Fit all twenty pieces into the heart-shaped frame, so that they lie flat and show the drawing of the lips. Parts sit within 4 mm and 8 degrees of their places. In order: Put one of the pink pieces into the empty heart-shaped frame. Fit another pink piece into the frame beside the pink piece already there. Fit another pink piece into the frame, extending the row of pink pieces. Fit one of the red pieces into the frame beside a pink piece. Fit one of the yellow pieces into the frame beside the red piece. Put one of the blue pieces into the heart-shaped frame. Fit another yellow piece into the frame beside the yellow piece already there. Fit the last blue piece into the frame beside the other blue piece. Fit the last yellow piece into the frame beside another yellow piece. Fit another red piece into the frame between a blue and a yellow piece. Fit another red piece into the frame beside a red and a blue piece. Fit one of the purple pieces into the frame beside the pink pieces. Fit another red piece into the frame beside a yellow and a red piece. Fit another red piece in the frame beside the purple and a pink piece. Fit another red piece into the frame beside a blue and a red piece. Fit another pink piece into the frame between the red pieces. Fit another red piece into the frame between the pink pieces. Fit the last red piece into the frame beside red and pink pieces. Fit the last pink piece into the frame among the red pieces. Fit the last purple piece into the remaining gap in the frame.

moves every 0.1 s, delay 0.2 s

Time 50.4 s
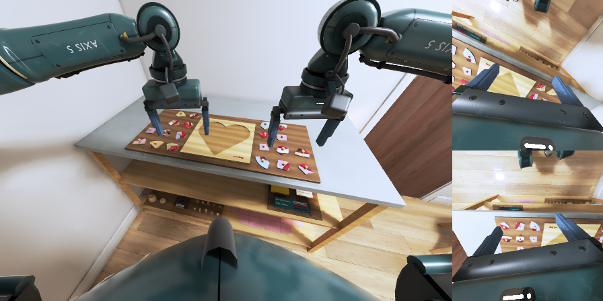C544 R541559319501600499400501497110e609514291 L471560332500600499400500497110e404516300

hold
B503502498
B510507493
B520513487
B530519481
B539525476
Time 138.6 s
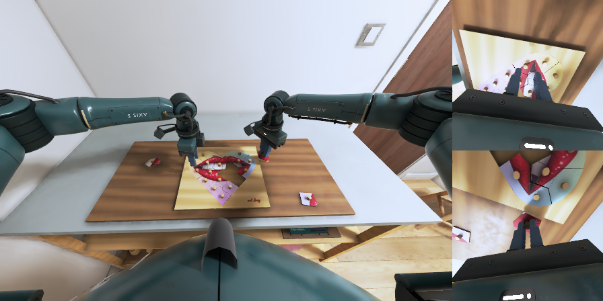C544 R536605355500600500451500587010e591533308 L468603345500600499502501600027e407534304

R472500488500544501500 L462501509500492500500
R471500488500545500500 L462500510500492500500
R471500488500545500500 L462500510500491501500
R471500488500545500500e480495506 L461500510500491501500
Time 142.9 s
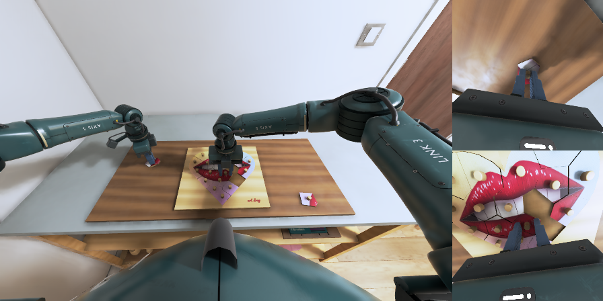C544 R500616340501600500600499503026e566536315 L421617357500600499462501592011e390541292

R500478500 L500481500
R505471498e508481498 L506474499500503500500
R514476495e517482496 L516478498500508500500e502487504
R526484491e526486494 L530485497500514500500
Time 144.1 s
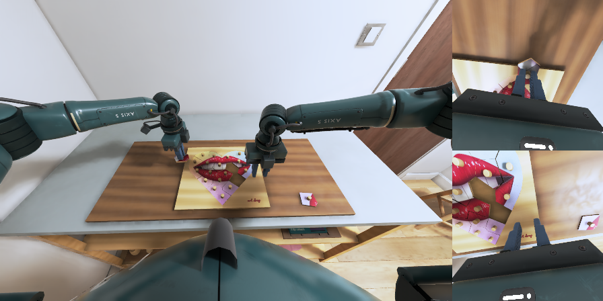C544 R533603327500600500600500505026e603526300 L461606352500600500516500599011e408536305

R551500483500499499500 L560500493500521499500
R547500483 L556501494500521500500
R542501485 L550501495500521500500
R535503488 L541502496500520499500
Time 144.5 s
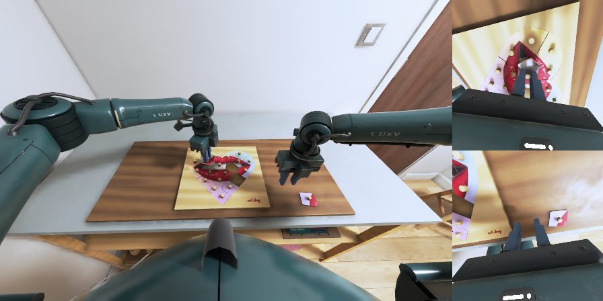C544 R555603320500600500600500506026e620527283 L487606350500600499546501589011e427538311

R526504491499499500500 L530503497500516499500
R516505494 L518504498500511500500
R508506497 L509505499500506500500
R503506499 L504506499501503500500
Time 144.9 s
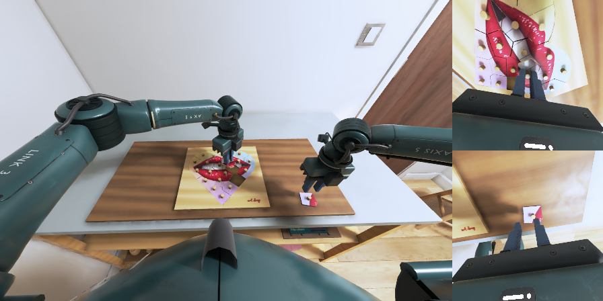C544 R568604315500600499600500507026e627531271 L503607348500600499568501573011e439539312

R501506500 L501506500
R500505500 L500505500500500500500
R500504500 L500504501
R500503500
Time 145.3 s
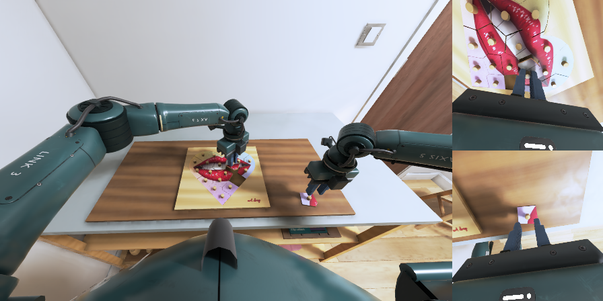C544 R570607314500600499600500507026e627531270 L505610348500600500571500570011e440541312

hold
hold
hold
R499506501 L499505499
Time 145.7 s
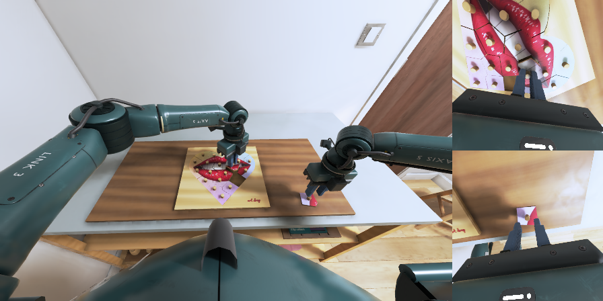C544 R570608314500600499600500507026e627532271 L505610348500600499571501570011e441541312

R499512501501500500500 L499509499
R500515501 L500509500
R500514500 L500506500
R500512500e496501506 L500505500
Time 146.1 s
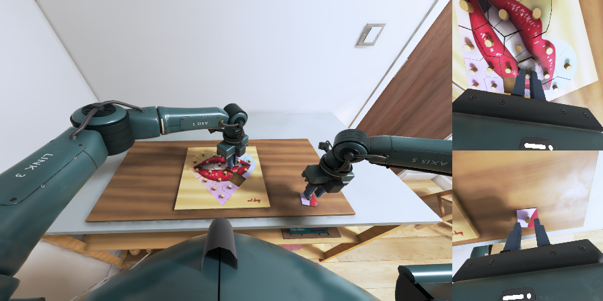C544 R570611314500600500600500507026e627532271 L504613348500600499571501570011e441542312

R500509500 L500505500
R500505501 L500504501
R500504500 L500502501
L500502501
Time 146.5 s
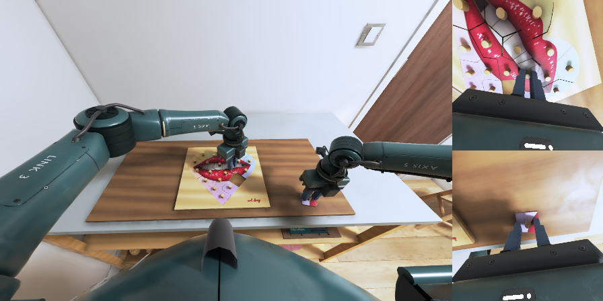C544 R570616314500600500600500507026e626533273 L504615348500600499571501570011e441543312

hold
L500501500
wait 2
R500500500500500500473 L500500500500500500516
hold
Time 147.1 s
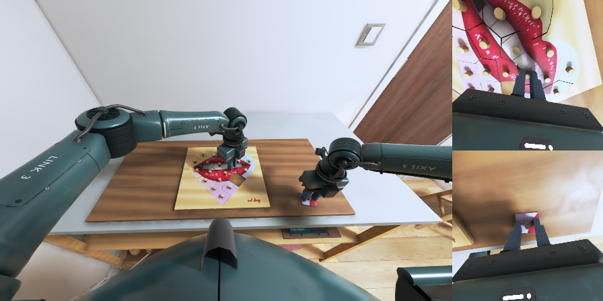C544 R570617314500600500600500507026e626533273 L504616348500600499571500570011e441544312

hold
hold
hold
hold
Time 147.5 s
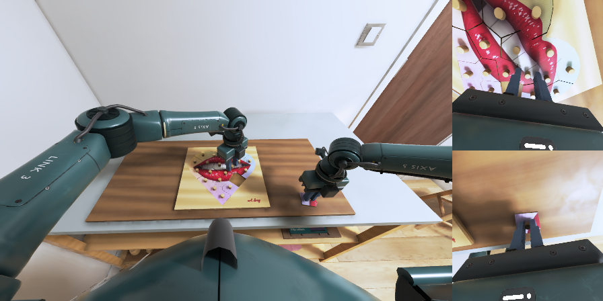C544 R570617314500600500600500507011e626533273 L504616348500600499571500570027e441544312

R500493500 L500492500
R500481500 L500478500
R496475501500494500500 L494471499
R490479503500485499500 L485473497
R481485506500474499500 L473479497500499500540
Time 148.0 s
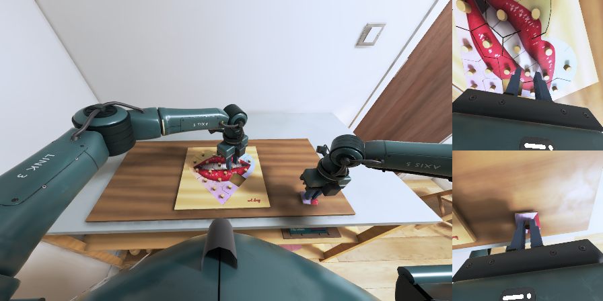C544 R570611314500600500600500508011e626532272 L504610348500600500571500570027e439540312

R473492509500465500500e486490525 L462485495500500500540e463486494
R468496510500461500500e479490531 L454488493500500500540
R465498511500460500500e477493532 L450491493500500500540
R464500512500459500500e474496532 L448492493499500500540
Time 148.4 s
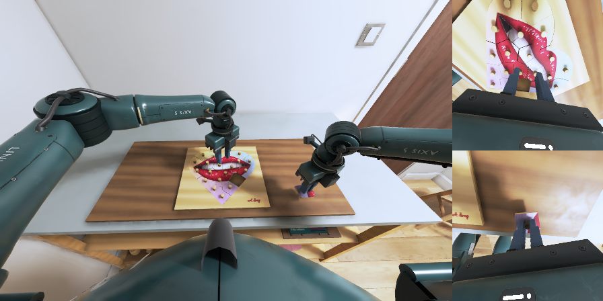C544 R561606317501600500587499549011e620528282 L491601346500600500571500570042e424534310

R463500512500459501500e471496531 L448492493499500500540
R463500512500459501500 L447492492500500500540
R464500511500460500500 L448492492500500501537
R464500511500459500500 L448492492
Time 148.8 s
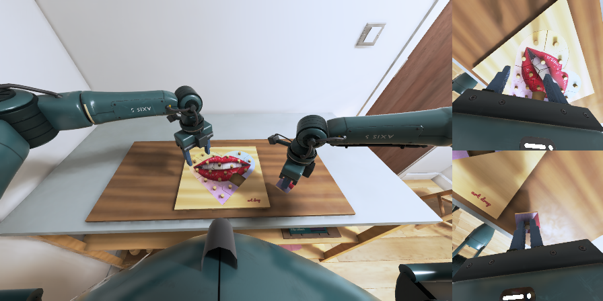C544 R547606322500600500550500587011e611526292 L471598343500600500571500570073e408532305

R463500512500459500500 L448492493
R463500512500459500500 L447492493
R464500512500459500500e468501518 L448492493
R466500511500459500500e470500515 L451492493500500500500
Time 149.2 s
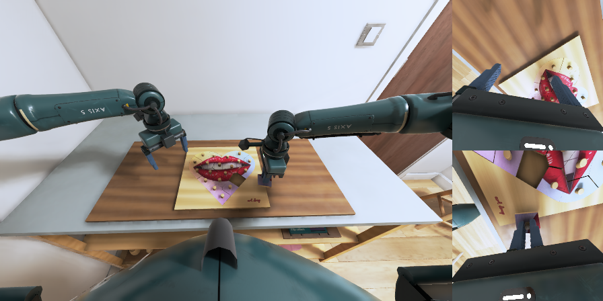C544 R531606327501600499491501600011e598527303 L449594340500600500571500570109e391531293

R470501510501460500500e473502512 L456493493
R476502508500463500500e478505509 L464494494
R482503506500468500500e484504506 L474496496
R488504503500477500500 L484497498
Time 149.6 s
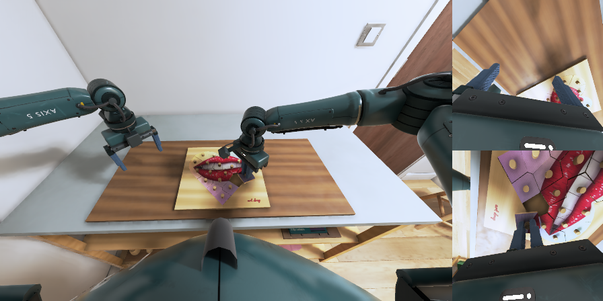C544 R516606332501600500435501576011e584528311 L427591337500600500571500570110e379531280

R494506502500487500500 L491498499
R498506501500495501500 L496499500
R499505501
R500504500
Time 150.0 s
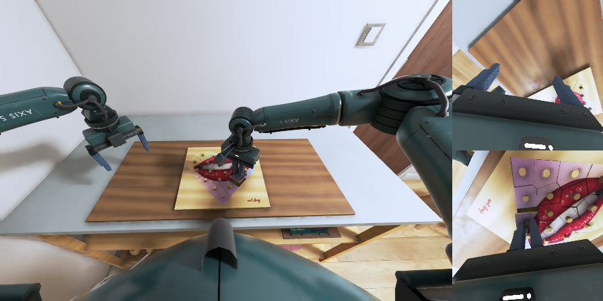C544 R511608334501600499413501549011e578530313 L419589335500600500571500570110e376531275

R500504500
hold
R500501500
hold
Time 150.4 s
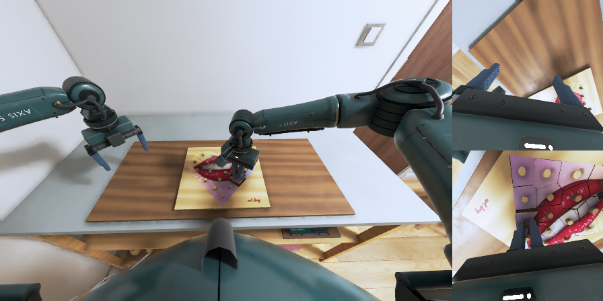C544 R510610334500600499412501548011e578531313 L419589335500600500571500570110e375531275

hold
R500505499500499499500
R500509499
R500509500
R500507500
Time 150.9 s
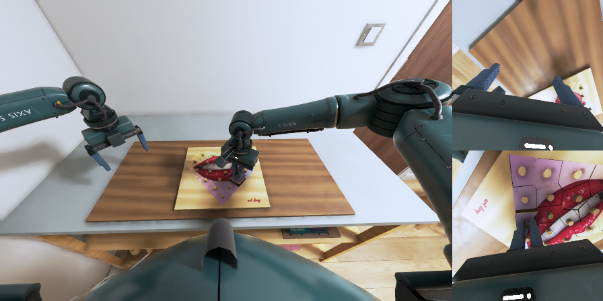C544 R510611334501600499412501547011e577532313 L419589335500600500571500570110e375531275

R500505500
R500504500
R500504500
R500504500
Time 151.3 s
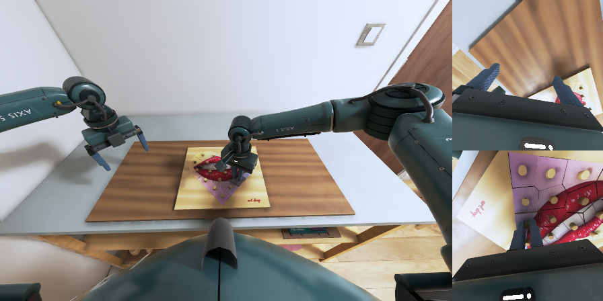C544 R510614334501600499412501547011e577533313 L419589335500600500571500570110e375531275

hold
hold
R501501500500500500516
hold
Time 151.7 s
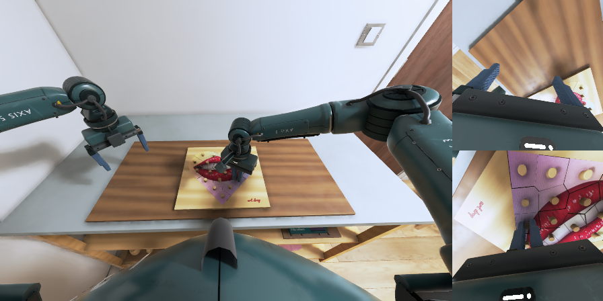C544 R510615334501600499412501547011e577534313 L419589335500600500571500570110e375531275

hold
hold
R500497500
R500485500
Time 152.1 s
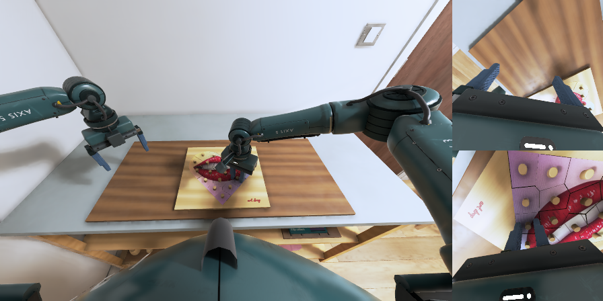C544 R511616333501600499412501547027e577534313 L419589335500600500571500570110e375531275

R501472501
R506464504497500502500
R514462508493500504540
R524459514489500506540
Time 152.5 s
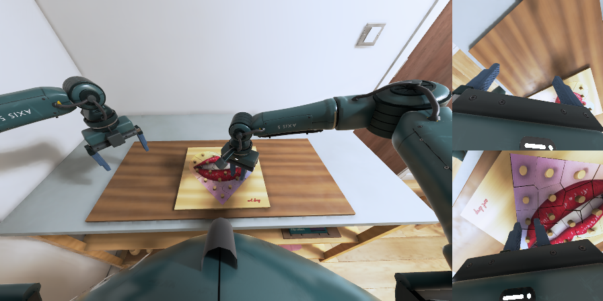C544 R511609334501600500412501547027e578531313 L419589335500600500571500570110e375531275

R530457516486500508540
R531459517485500509540
R528464516486500508540
R522473512488500507540
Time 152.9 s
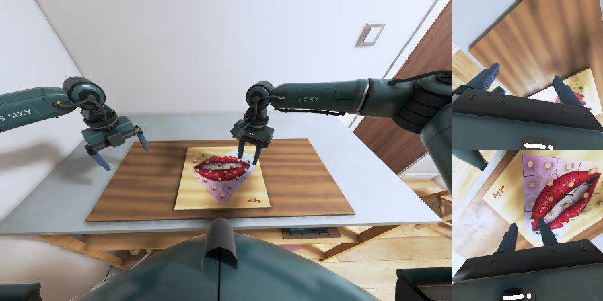C544 R520592339492599485412501548047e588527309 L419589335500600500571500570110e375531275

R516481508490500505540
R509489505493500503536
R504494502
hold
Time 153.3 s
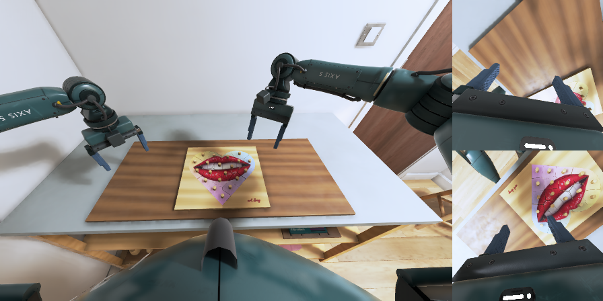C544 R530579344482593467412499548083e591527307 L419589335500600500571500570110e375531275

hold
hold
hold
R500500501
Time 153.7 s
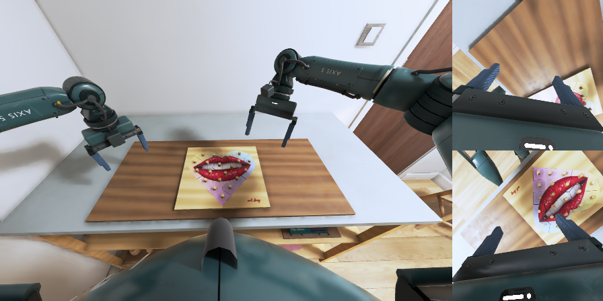C544 R531577345481591464412500548110e590527307 L419589335500600500571500570110e375531275

Re499496500
hold
hold
hold
hold
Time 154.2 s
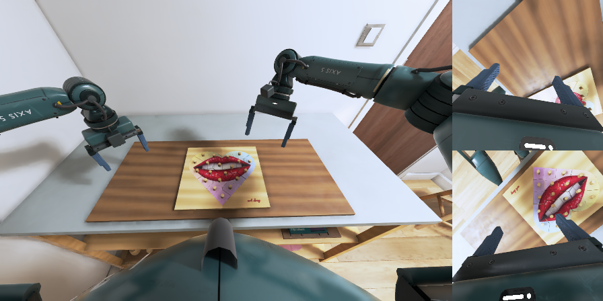C544 R531578345481592465412500548110e590526307 L419590335500600500571500570110e375531275

hold
hold
hold
hold
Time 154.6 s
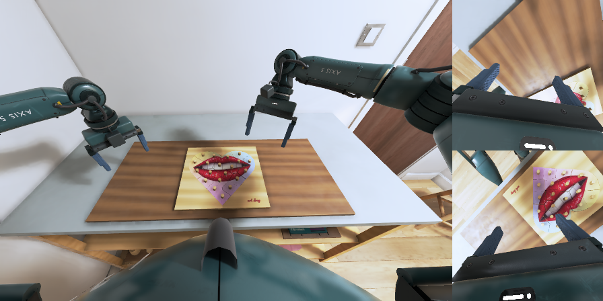C544 R531578345481592465412500548110e590526307 L419590335500600500571500570110e375531275

hold
hold
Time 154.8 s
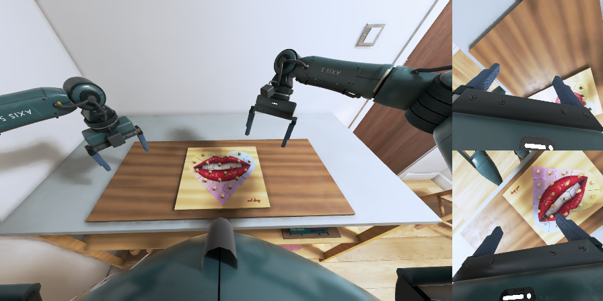C544 R531578345481592465412500548110e590526307 L419590335500600500571500570110e375531275

hold
hold
hold
hold
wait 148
done
